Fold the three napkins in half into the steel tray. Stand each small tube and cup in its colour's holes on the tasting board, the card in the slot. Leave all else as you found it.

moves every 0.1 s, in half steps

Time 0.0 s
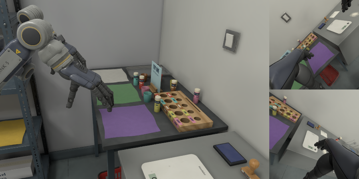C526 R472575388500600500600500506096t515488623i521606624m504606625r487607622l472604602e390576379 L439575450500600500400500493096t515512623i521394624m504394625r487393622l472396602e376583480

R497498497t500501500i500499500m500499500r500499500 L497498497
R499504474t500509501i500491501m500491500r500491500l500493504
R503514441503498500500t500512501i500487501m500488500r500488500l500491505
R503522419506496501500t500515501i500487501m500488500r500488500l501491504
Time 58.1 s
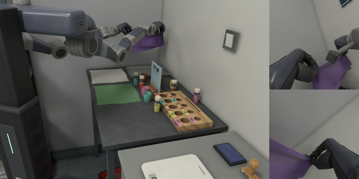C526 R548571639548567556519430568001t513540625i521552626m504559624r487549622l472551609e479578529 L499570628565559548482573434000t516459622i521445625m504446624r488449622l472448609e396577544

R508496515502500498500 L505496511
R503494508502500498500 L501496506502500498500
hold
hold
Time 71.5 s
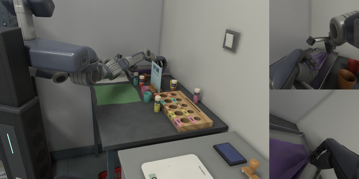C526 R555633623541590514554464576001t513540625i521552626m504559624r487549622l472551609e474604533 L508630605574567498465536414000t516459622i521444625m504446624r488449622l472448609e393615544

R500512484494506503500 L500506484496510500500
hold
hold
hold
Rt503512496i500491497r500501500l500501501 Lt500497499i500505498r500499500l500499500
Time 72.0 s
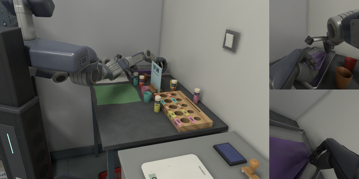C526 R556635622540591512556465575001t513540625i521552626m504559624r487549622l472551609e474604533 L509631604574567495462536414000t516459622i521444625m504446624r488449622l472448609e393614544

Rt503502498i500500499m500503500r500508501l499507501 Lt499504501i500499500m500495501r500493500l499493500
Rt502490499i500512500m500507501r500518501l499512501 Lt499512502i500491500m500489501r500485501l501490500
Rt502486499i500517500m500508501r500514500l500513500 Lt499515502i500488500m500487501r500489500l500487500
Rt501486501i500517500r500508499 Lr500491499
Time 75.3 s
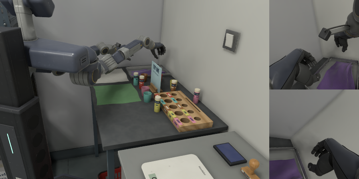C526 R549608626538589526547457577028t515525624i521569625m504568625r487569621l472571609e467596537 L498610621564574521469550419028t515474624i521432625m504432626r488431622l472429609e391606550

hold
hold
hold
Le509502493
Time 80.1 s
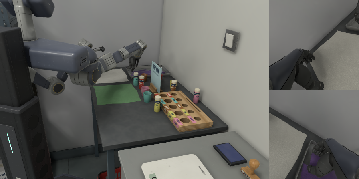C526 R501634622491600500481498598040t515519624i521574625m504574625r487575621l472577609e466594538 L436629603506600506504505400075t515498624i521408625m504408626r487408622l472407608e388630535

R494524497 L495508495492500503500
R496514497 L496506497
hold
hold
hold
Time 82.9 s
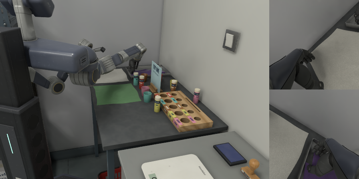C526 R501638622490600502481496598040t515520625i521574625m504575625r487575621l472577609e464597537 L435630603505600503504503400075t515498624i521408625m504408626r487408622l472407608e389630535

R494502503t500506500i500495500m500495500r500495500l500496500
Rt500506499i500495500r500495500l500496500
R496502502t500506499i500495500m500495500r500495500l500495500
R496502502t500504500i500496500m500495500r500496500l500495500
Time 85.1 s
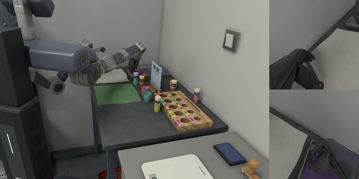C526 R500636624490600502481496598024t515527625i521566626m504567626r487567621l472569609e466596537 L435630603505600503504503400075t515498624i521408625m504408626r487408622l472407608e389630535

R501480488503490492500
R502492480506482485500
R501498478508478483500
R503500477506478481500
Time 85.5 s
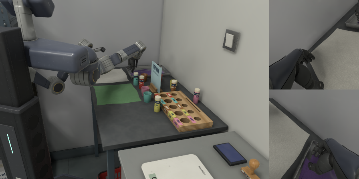C526 R501635621501600506467494594025t515527625i521566626m504567626r487567621l472569609e462598538 L435630603505600503504503400075t515498624i521408625m504408626r487408622l472407608e389630535

R503500475506478481500
R503500475506476481500
R503500475506476481500
R503500477506480483500
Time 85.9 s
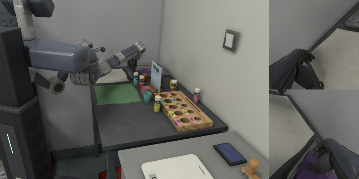C526 R503635616513598512451496587025t515527625i521566626m504567626r487567621l472569609e459602537 L435630603505600503504503400075t515498624i521408625m504408626r487408622l472407608e389630535

R500508486505488489500
R499512494
R500508498
R500502498
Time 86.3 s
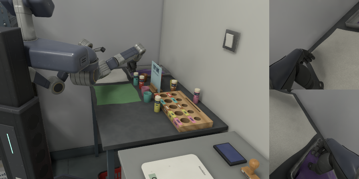C526 R503637615516598514448496585025t515527625i521566626m504567626r487567621l472569609e458605536 L435630603505600503504503400075t515498624i521408625m504408626r487408622l472407608e389630535

hold
hold
R498500498
R498504498
R498506496
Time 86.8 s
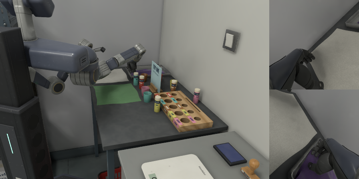C526 R503638615516598514448496585025t515527625i521566626m504567626r487567621l472569609e458605536 L435630603505600503504503400075t515498624i521408625m504408626r487408622l472407608e389630535

R500504496
hold
hold
R498502498500502500500t500496500i500504500m500503500r500504500l500503500
R498502500500504500500t501487500i500511500m500510500r500511500l500510500
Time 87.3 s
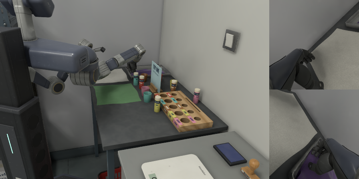C526 R503638615516598514449496586027t514526624i521569626m504569626r487569622l472571610e457605536 L435630603505600503504503400075t515498624i521408625m504408626r487408622l472407608e389630535

R498502500498506500500t501485500
R498502498498506500500t501487499i500506500
R498500498500506500500t501491499
R498500498500506500500
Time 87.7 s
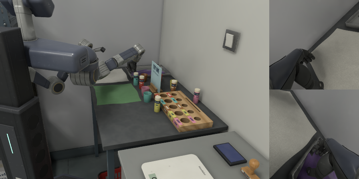C526 R503638615517598513453497588050t515512623i521577626m504577626r487578622l472579610e456606536 L435630603505600503504503400075t515498624i521408625m504408626r487408622l472407608e389630535

R496500499500504500500t501498500
R498500500500504500500t501500501
R498500500500504500500t501502501
Rt501504501
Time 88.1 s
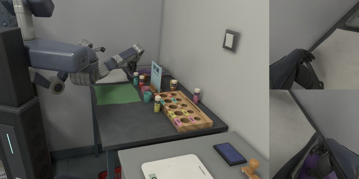C526 R503638615517598512455497589051t515511624i521577626m504577626r487578622l472579610e456606536 L435630603505600503504503400075t515498624i521408625m504408626r487408622l472407608e389630535

Rt501505501
Rt501505500
Rt501505500
hold
Rt501503500
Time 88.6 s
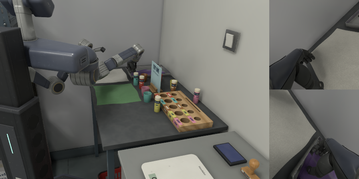C526 R503638615517598512455497589045t515517624i521577626m504577626r487578622l472579610e456606536 L435630603505600503504503400075t515498624i521408625m504408626r487408622l472407608e389630535

hold
R498498498t502502500
R498492498
R500486498
R500482498t499500500
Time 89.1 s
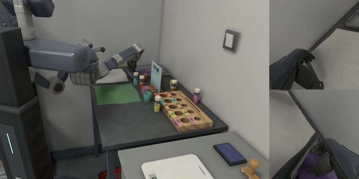C526 R503637615517598512455497589044t516518625i521577626m504577626r487578622l472579610e456605536 L435630603505600503504503400075t515498624i521408625m504408626r487408622l472407608e389630535

R500484496t499499500
Rt499499500
hold
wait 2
R498498498
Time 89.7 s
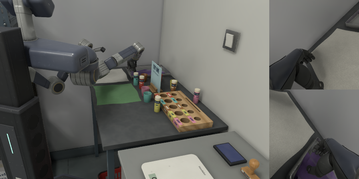C526 R503635615517598512455497589044t516517624i521577626m504577626r487578622l472579610e456605537 L435630603505600503504503400075t515498624i521408625m504408626r487408622l472407608e389630535

R498498500
hold
hold
hold
R499498494500498498500t499505500i500491500m500494500r500492500l500493500e500492504
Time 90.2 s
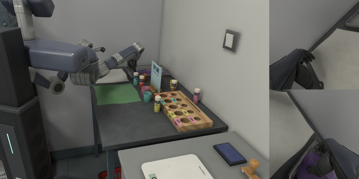C526 R503635615517598512455497589044t516517624i521577626m504577626r487578622l472579610e456605537 L435630603505600503504503400075t515498624i521408625m504408626r487408622l472407608e389630535

R501498492500496498500i500489500r500489500l500490500
R499496492498496498500t500505500i500494500m500494500r500495500l500496500
R501498490498496500500t500504500i500497500m500494500r500496500l501496500
R501498490500496500500t500504500
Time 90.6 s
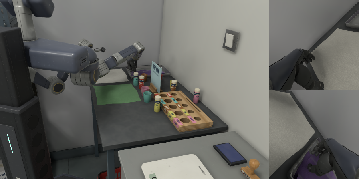C526 R504635614517598511452498588030t515523625i521568626m504569626r487569622l472571610e456604537 L435630603505600503504503400075t515498624i521408625m504408626r487408622l472407608e389630535

R501498490498496498500t500501500i500498500m500499500
R499498492498496498500t500506499i500496499m500498499
R499496492498496498500t500502500i500500499m500499500
R499498492498496500500i500501500
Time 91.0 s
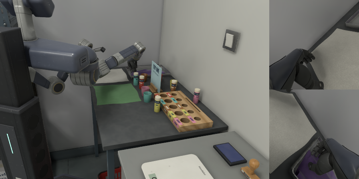C526 R504635612518598511450500587022t515528624i521564625m504566625r487567622l473569610e456604537 L435630603505600503504503400075t515498624i521408625m504408626r487408622l472407608e389630535

R501498492500496500500
R499498494
hold
hold
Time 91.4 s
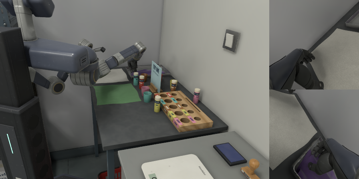C526 R504635611518598511448500586024t515527625i521566625m504566626r487567622l473569610e457604537 L435630603505600503504503400075t515498624i521408625m504408626r487408622l472407608e389630535

R498498498
hold
R498504498
R498512498
R498516498
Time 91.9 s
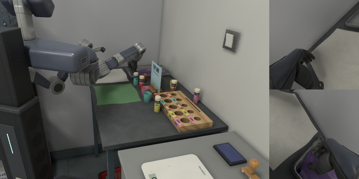C526 R504637611518598511448500586024t515527625i521566625m504566626r487567622l473569610e457604537 L435630603505600503504503400075t515498624i521408625m504408626r487408622l472407608e389630535

R498512496
R498506496
hold
hold
R498500500t500492500i500509500m500508500r500508500l500508500
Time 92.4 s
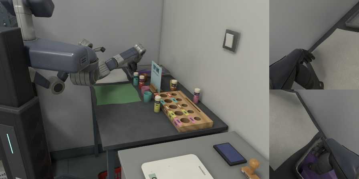C526 R504638611518598511448500586024t515527625i521566625m504566626r487567622l473569610e456606536 L435630603505600503504503400075t515498624i521408625m504408626r487408622l472407608e389630535

R498500502500504500500i500512500m500509500r500509500l500509500
R497500504500506500500t500493500i500513500
R497500504500506500500i500508500
R497500504500506500500i500505500
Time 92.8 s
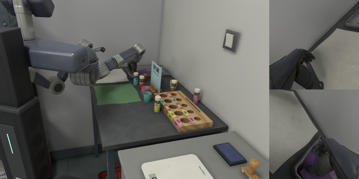C526 R504638612518598510451500587042t515519625i521578625m504575626r487576622l473577610e456605536 L435630603505600503504503400075t515498624i521408625m504408626r487408622l472407608e389630535

R497500504500506500500
R497500504502506500500i500501500
R497500504
R498500500500502500500i501500501
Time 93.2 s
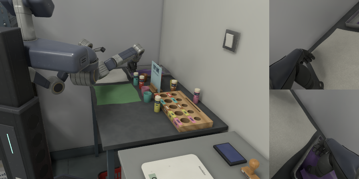C526 R504638614518598510455499589044t514518625i521579625m504575626r487576622l473577610e455606536 L435630603505600503504503400075t515498624i521408625m504408626r487408622l472407608e389630535

Ri500497501
Ri500496500
hold
Ri500496500
R500500498i500497500
hold
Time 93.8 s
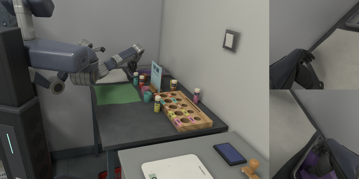C526 R504638614518598510455499589043t515518625i521576626m504575626r487576622l473577610e455606536 L435630603505600503504503400075t515498624i521408625m504408626r487408622l472407608e389630535

R500500496502500500500
R500500496i501498500
hold
hold
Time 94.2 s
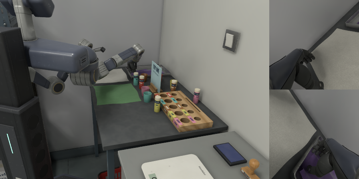C526 R504638614518598511455498589041t515518625i521574626m504575626r487576622l473577610e455606536 L435630603505600503504503400075t515498624i521408625m504408626r487408622l472407608e389630535

R498500500500502500500t501495500i500505500m500506500r500505500l500506500
R499500504t501487500i500513500m500511500r500511500l500509500
R499500506500502500500t501486499i500514499
R500500504500504500500t501488499i500512499
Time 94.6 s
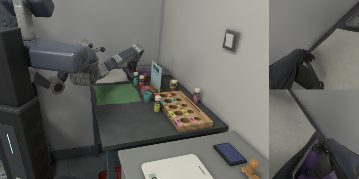C526 R504638615518598511457498590065t515506624i522587625m504585626r487586622l473586610e455606536 L435630603505600503504503400075t515498624i521408625m504408626r487408622l472407608e389630535

R500500504t501493499i500503499l500503500
R499500504502504500500i499498501
R500498504502504500500t500499500
R499500504500504500500t500501501
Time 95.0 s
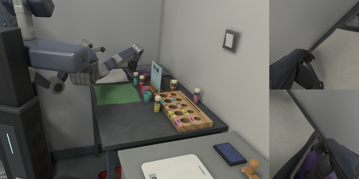C526 R504638616518598510459498591070t515501624i521587626m504586626r487587622l473589609e455606536 L435630603505600503504503400075t515498624i521408625m504408626r487408622l472407608e389630535

Rt500503501i500499500
R498500500t500504501
Rt500504500
Rt501505500
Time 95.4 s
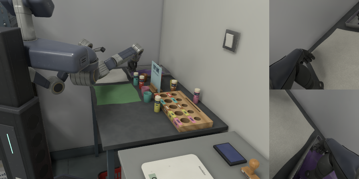C526 R504638616518598510460498592067t515504624i521586626m504586626r487587622l473589609e455605536 L435630603505600503504503400075t515498624i521408625m504408626r487408622l472407608e389630535

Rt501505500
hold
Rt501503500
R500496498t501503500i501500499
R500490498
R498484498
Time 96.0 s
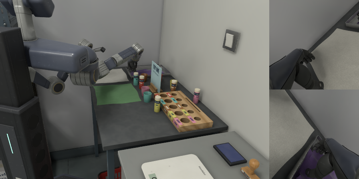C526 R504638617518598510460498592062t516509624i522586625m504586626r487587622l473589609e456605537 L435630603505600503504503400075t515498624i521408625m504408626r487408622l472407608e389630535

R498482498t500499500
R498484498i499500501
hold
hold
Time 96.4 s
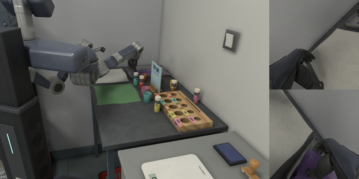C526 R504635617518598510460498592063t515508624i521586625m504586626r487587622l473589609e456604537 L435630603505600503504503400075t515498624i521408625m504408626r487408622l472407608e389630535

hold
R496498502499504504500t500504500i500497500m500496500r500497500l500498500
R493496507497506510500t500513500i500489500m500488500r500488500l500490500
R491496509497508512500i500489500m500488500r500488500l500489500
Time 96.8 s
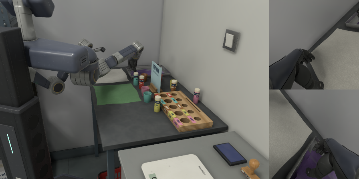C526 R503635617515599508462498593053t516513624i521582626m504581626r487582622l473584610e457602537 L435630603505600503504503400075t515498624i521408625m504408626r487408622l472407608e389630535

R491498509497508512500t499511500i500488500m500487500r500488500l500490499
R491498509497508512500t500508500i500494500m500494500r500495500l500491500
R493496509497508512500t500502500i500494500m500495500r500495500l500496500
R491496509497508512500t500502500i500496500r500496500l500496500
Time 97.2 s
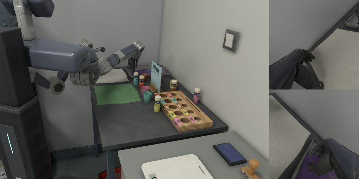C526 R502635620505600506468496595030t515524624i521570626m504569626r487571622l473572609e460599538 L435630603505600503504503400075t515498624i521408625m504408626r487408622l472407608e389630535

R491498507497508512500i500497499m500498499r500497500
R493498507497508512500t500508499i500495499m500497499
R493498509497510512500t500502500i500498500m500499500
R491498509497510512500t500506499i500497500m500499500
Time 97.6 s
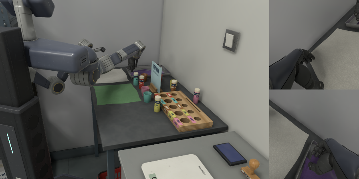C526 R500635622496600503475496597022t515529624i521565625m504566625r487568622l473570609e463597538 L435630603505600503504503400075t515498624i521408625m504408626r487408622l472407608e389630535

R491498507497508510500t500498500i500502500m500502500
R495498505499504506500
Rm500501500
hold
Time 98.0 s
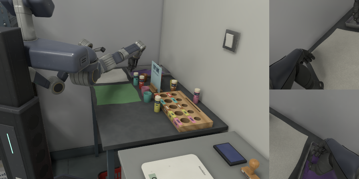C526 R499635624491600502479496598025t515527624i521567625m504567625r487568622l473570609e466595538 L435630603505600503504503400075t515498624i521408625m504408626r487408622l472407608e389630535

hold
R498506496
R498512496
R498516498
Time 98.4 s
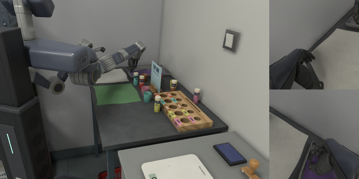C526 R499636624491600502479496598025t515527624i521567625m504567625r487568622l473570609e465596537 L435630603505600503504503400075t515498624i521408625m504408626r487408622l472407608e389630535

R498514498
R498508496
hold
hold
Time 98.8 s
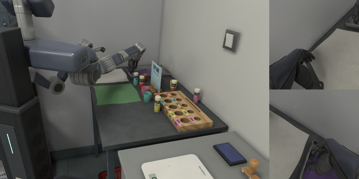C526 R499638624491600502479496598025t515527624i521567625m504567625r487568622l473570609e465597537 L435630603505600503504503400075t515498624i521408625m504408626r487408622l472407608e389630535

Rt500499501
Rt500502501i500497500m500496500r500496500l500496500
R498500498502500500500t500507500i500492500m500493500r500495500l500492500
R498502500t500506499i500497500m500498500r500494500l500494500
R496502502502500502500t501513496i500494498m500497499r500494500l500495500
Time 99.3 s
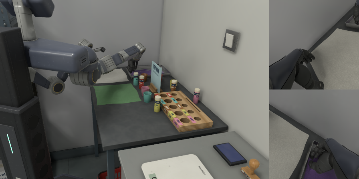C526 R499638624491600503479495598014t515533624i521562625m504563625r487562622l472563609e465597537 L435630603505600503504503400075t515498624i521408625m504408626r487408622l472407608e389630535

Rt500502500i500496500m500495500r500495500l500497500
R498500500i500498501m500496501
R496500500502500500500t499498502i500498501m500497501
Ri500499500m500501500r500496500l500496500
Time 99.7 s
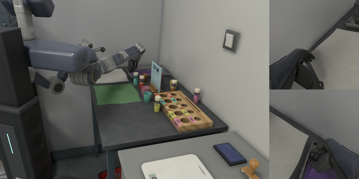C526 R499638625490599504479494598007t515536624i521558625m504557625r487558622l472560609e466597537 L435630603505600503504503400075t515498624i521408625m504408626r487408622l472407608e389630535

R496500500502500500500t501508498i500495498m500498499r500495500l500495500
Rt501515495i500492497m500496498r500495500l500495500
R496500500t501513495
Rt501507497
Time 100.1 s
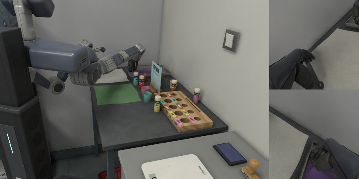C526 R498639625490599505479493598000t516545621i521554624m504554623r487552622l472554609e466597537 L435630603505600503504503400075t515498624i521408625m504408626r487408622l472407608e389630535

Rt501504499l500499500
Rt500491503i500503501m500504502r500506500l500505500
hold
hold
Rt499496501
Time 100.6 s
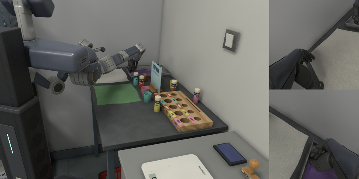C526 R498638625490599505479493598004t516538624i521557625m504557625r487558622l472559609e466597537 L435630603505600503504503400075t515498624i521408625m504408626r487408622l472407608e389630535

hold
Rt499497501
R498496498
R498490496
R500484496
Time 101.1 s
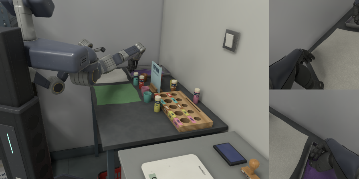C526 R499637625490599504479494598007t515535625i521557625m504558625r487558622l472559609e466597537 L435630603505600503504503400075t515498624i521408625m504408626r487408622l472407608e389630535

R498480498502500500500t500501500
R498482498
hold
hold
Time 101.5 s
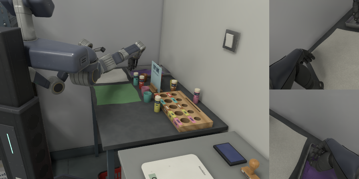C526 R498635625490599505479493597006t515536625i521557625m504558625r487558622l472559609e466595537 L435630603505600503504503400075t515498624i521408625m504408626r487408622l472407608e389630535

R498498496t500499499i500501500m500501500r500501500l500501500 Lt500499500i500502500l500501500
R497488492500498496500t500491499i500510500m500509500r500509500l500508500 L498500498500498498500t500494500i500506500m500505500r500505500l500505501
R495478491499496490500t500482500i500518500m500517500r500517500l500515500 L498504498500496496500i500506500l500505501
R495472491499496488500t500476500i500523500m500523500r500522500l500522500e484488504 L498504498499496494500t500495500m500505499r500505500l500503501
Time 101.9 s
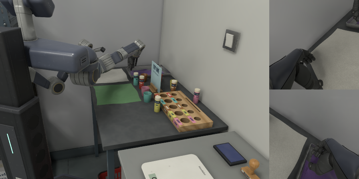C526 R498632624495600504477494597032t515524624i521571625m504571625r487571622l472571610e464595538 L436631603507600503506502400065t515493624i521414625m504412626r488412622l472412609e389630535

R490474487499496488500t500481500i500518500m500517500 L496504499500496496500i500502500m500501499
R478486483499494490500m500511500r500511500l501509500 L496506499t500493500i500505500m500502500
R461498477499492494500l501503500 L498508498t500499500i500501500
R455500475500492496500m500502500l501503500 L498506498500500498500t500501500i500499500
